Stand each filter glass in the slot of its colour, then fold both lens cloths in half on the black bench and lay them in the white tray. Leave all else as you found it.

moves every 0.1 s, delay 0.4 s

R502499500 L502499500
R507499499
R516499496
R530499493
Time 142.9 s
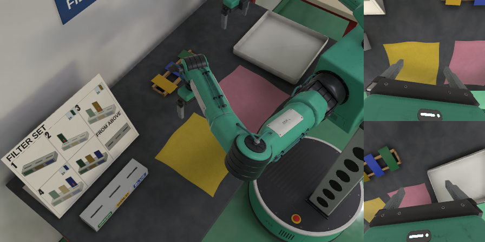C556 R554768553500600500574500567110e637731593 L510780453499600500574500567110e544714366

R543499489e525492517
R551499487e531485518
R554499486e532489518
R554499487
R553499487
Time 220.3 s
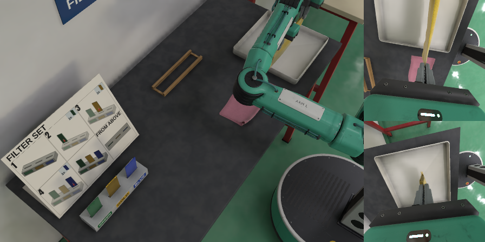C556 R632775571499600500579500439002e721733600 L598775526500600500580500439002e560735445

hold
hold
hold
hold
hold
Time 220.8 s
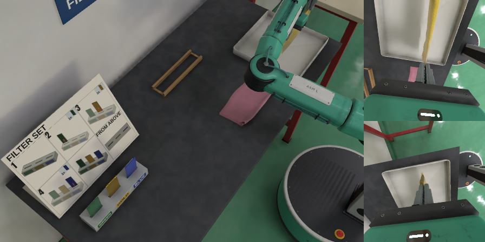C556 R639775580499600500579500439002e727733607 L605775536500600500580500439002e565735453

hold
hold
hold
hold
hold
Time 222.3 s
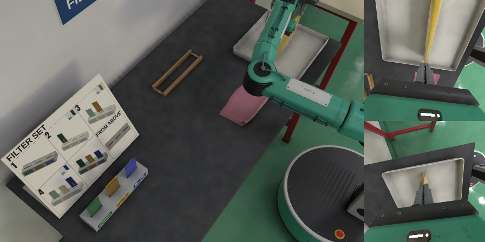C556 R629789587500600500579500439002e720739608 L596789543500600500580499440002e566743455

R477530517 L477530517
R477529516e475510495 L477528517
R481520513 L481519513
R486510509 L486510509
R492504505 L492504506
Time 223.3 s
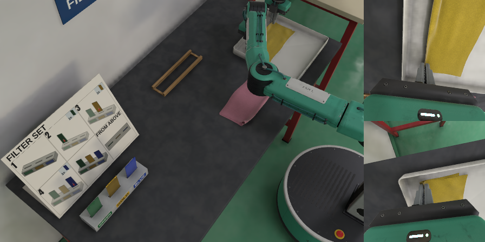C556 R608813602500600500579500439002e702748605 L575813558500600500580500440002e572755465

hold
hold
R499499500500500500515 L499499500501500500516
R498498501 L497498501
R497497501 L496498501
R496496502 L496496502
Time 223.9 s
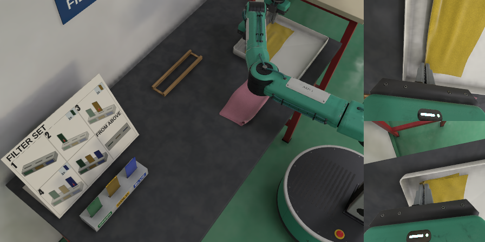C556 R608814603499600500579500439002e702749605 L575814559500600500580500440002e572755465

R494494504 L494493504
R491489506 L492489506
R492476504 L493477504e505486508
R496465499500500500518 L495466498500500500517
R498465484 L497465484
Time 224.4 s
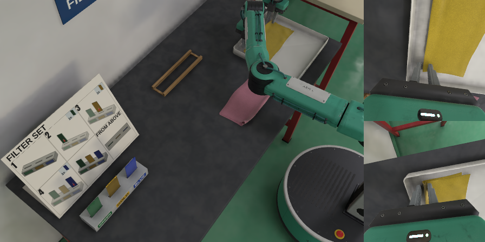C556 R606812605500600500579500439017e700748604 L572812560500600500580500440018e573754467

R498473468501501500500 L497474469500501500500
R497487455e492492497 L495488456
R496497448500501500500e488496496 L495498448500501500500
R497502445e486499495 L496503446
R498503445500501500500 L497504445499501499500
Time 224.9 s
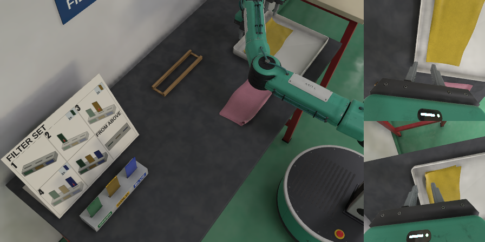C556 R603798599499600500579501439035e697743603 L570798555500600500579500439035e570747461

R498501445 L497502445
R498501446499501500500 L497502446499501499500
R498502445499501500500 L497503445
R498502445500501500500 L496503445500501500500
R497501445500501500500 L496503445500502500500e496502450
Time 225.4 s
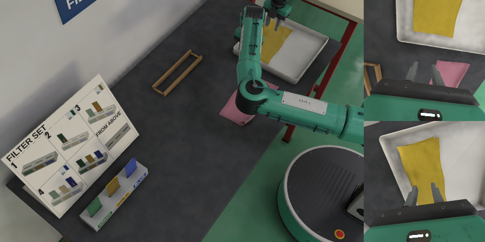C556 R601798570499600501578501437035e690741601 L567798527500600501578501438035e557747434

R497501446499501500500 L497503445e499500448
R498501447499501500500 L497503446499501499500
R499502446500501500500 L497502446
R498502446500501500500e469498477 L497502447
R498502447500501500500 L497502448499501500500
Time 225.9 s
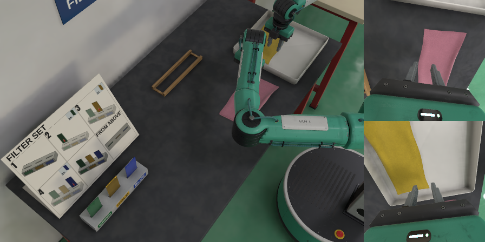C556 R600799540500600500577500436035e676741594 L564800497499600501577501436035e554748405

R499501452 L498502453
R500501459499501501500 L498502460500501500500
R500500472 L499501472
R500500484 L500499484
R501500493 L501499494
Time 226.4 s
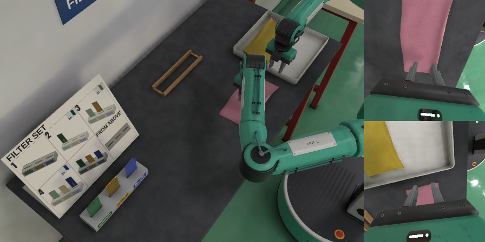C556 R598801511500600501576500435035e660740581 L562801469500600500576501435035e559750376

R501499499500500500500
R501499500 L501499500
hold
hold
hold
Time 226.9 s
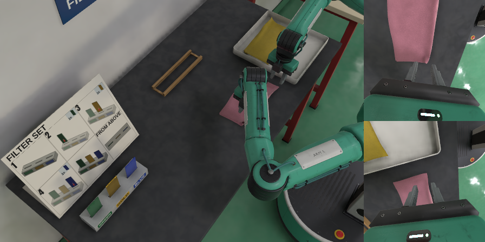C556 R598801502500600500575500434035e655741576 L561802460500600501575501434035e563750367

R502499501 L502498501
R502499502 L503498502
hold
L501499501
hold
hold
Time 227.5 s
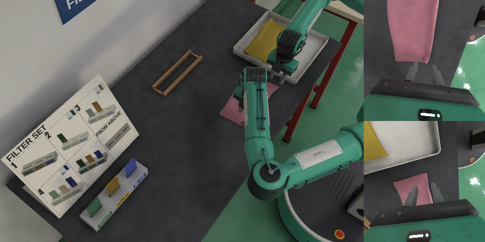C556 R598801502500600500575500434035e655741576 L561802460500600501575501434035e562750367

R502505500501500501500 L503505500
R503513499 L504512500501500501500
R503523498502500502500 L505522500502500503500
R504530497503500503500 L506529500503500503500e502506497
R503526497 L504525500e501505499
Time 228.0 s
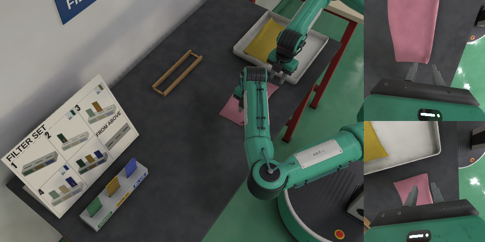C556 R598802502499600501575501434035e655741576 L562803460500600501575501434035e562750367

R502518500 L502517500
R501511501 L502511500
R501505501 L501505501
R499501502500500501500 L499501502
R497501504499500500489 L497501504499500499489
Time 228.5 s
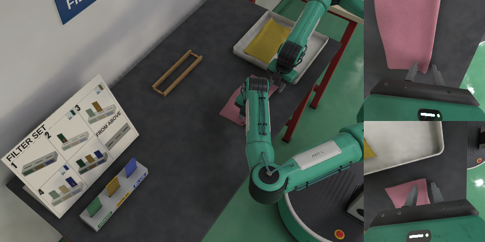C556 R599815501496600504575505434035e654747575 L563815460497600504575505434035e563754366

R496500504495500494500 L496500504495500495500
R498498503490500489487 L498499503490500489492
R499498502488500487500 L498499502488500486500
R500498502488500486496 L499498502488500486497
R499499502488500487500 L499499502488501487500
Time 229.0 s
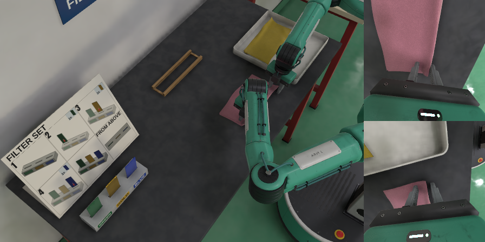C556 R598816502500600500575501434024e654749576 L562816461500600501575501434023e562754369

R499500502489500488494 L499499502489501488495
R499501503494500493500 L498501503494500493500
R498502503499500498495 L498502502498500498495
R499503502502500502495 L498503502502500503495
R499502502504500506500e500491501 L498502502505500506500
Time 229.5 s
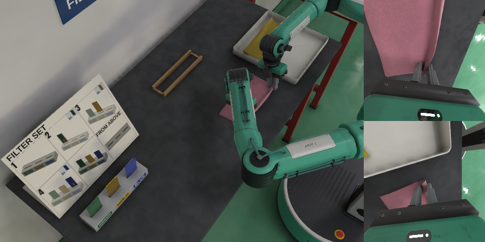C556 R596815503523595479571469437010e654757576 L561815463524595479571469437010e557755382

R499502502506500507500 L499502501506500507500
R500503502506500507500 L500502501506500507500
R500502501504500505500
L499501501502500502500
hold
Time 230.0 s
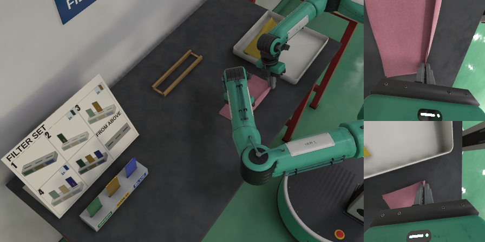C556 R596815504519597483572474436002e654754576 L560815463520597483572474436003e558755380

L500501501
R500500502 L500500501
R499494503501500501500 L499493502501500501500
R498484503502500502500 L497484503502500502500
R497468504503500504500 L496468504503500504500
R496456505504500505500 L496456505504500505500e499481500
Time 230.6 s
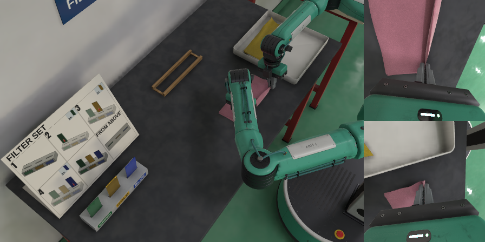C556 R596815504515598486573479435003e655753576 L560816463516598486573479435003e558755379

R495451507505500506500 L495451506505500505500
R495451508505500506500 L494451507504500505500
R495452510505500505500 L494452510504500506500
R497454515505500505500 L497454515505500506500
R505462527504499504500 L505462526504499505500
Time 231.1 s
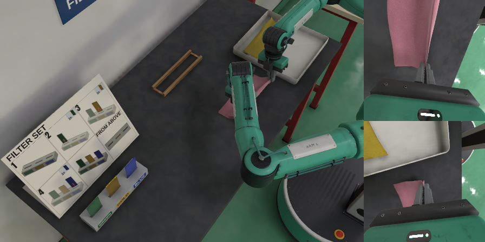C556 R593801506509599491574487434002e655741576 L557801466510599492574487434003e559748377

R513472539502499503500 L514472538502499503500e492483537
R518486547501499501500 L520485546
R521495550 L523494548500499501500
R522499549500499500500 L523499548500498500500
R523499548500498500500 L524499547
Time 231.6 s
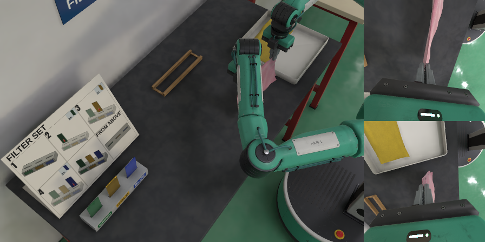C556 R592777516500600500575500434002e663728582 L557777475501600500576500435003e556739387

R523499549 L525499547501499500500e501496549
R523500549 L524499547501499501500e504495549
R523500549501499499500 L523499547500499501500e507496551
R523500550 L524500548500499500500e510496551
R523499550500499500500 L523499548501498500500
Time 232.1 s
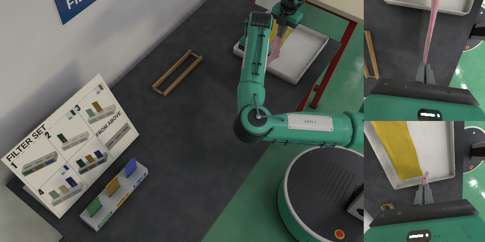C556 R603775544499600500577500436002e684730596 L569775502501600500577499436003e555736414

R522499549500499500500 L523499548
R522499547501499500500 L523499546500499501500
R520499544501499500500e527502506 L521499543500499501500
R516499534 L516499533
R511499522500499499500 L510499521501499500500e512497521
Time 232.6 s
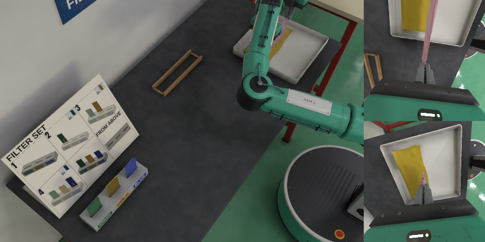C556 R616775572499600500578500438002e704734604 L582775529501600500579500438003e561734442

R504499509 L504499508
R501498501501500500500
hold
hold
L500499499
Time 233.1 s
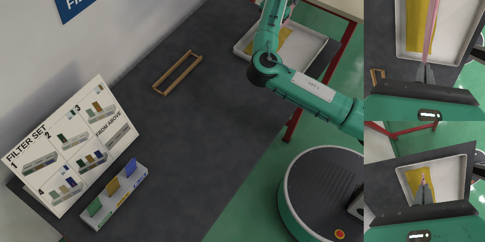C556 R624775591500600499579500439002e715735607 L591775548500600499580499440003e569732458

hold
hold
R500499498
hold
R500501498 L500501498
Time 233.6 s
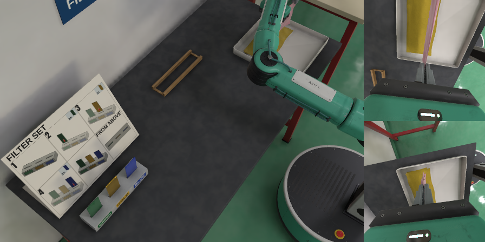C556 R624775591500600500579500439002e715735607 L591775548500600500580500440003e569732458

R501506497 L501506497
R503513495 L503513495
R506521492 L507522491
R511526488 L512527487
R518527484 L517528483
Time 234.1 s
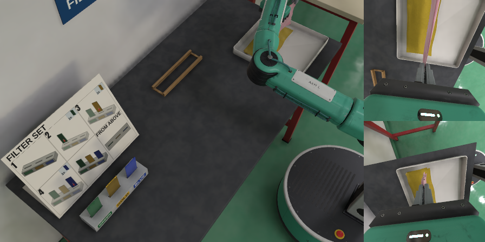C556 R624776591500600500579500439002e715735607 L591775548500600500580500440003e569733458

R522527481 L522527481
R524528480 L525529480e495513492
R524529481e518511502 L524530480
R524531481e516509501 L524531480
R524531480 L524531481
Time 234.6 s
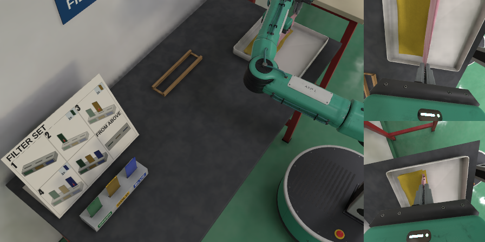C556 R630789585500600500579500439002e722742608 L597789542500600500580500440003e565741454

R524530480 L523531480
R521524483 L521524482
R517517486 L517516486
R512509490 L512508490
R508504493 L508505492
